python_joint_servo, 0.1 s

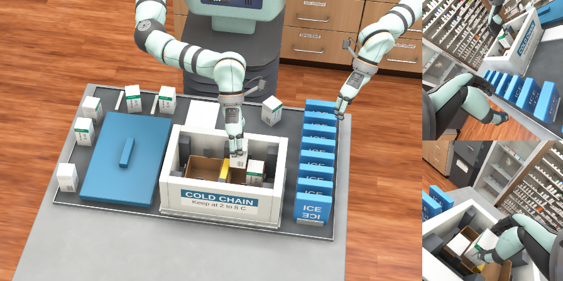R joints 89 13 -55 61 74 -92 93, 609 95 185, -1 16 -99, 100 1 0, 37, tips 13 13 105, 18 62 105, 3 63 105. L joints 32 98 -19 115 113 -65 26, 449 356 200, -1 0 -100, -91 42 0, 48, tips 13 -9 105, 18 -69 106, 4 -70 106. Torso joints 278. Base. Camera 1768 199 1579, -64 -10 -76, -15 99 0
right.servo_j([1.559, 0.223, -0.955, 1.073, 1.283, -1.614, 1.619])
right.gripper.move(0.037)
right.move_thumb(0.013, 0.013, 0.105)
right.move_index(0.018, 0.062, 0.105)
right.move_middle(0.003, 0.063, 0.105)
left.servo_j([0.551, 1.705, -0.331, 2.011, 1.974, -1.132, 0.457])
left.gripper.move(0.048)
left.move_thumb(0.013, -0.009, 0.105)
left.move_index(0.018, -0.069, 0.106)
left.move_middle(0.004, -0.070, 0.106)
torso.move(0.278)
base.move(0.000, 0.000, 0.000)

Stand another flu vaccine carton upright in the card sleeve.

right.servo_j([1.550, 0.222, -0.960, 1.077, 1.273, -1.605, 1.621])
right.gripper.move(0.022)
right.move_thumb(0.014, 0.026, 0.103)
right.move_index(0.017, 0.053, 0.104)
right.move_middle(0.004, 0.059, 0.104)
left.move_index(0.018, -0.070, 0.106)
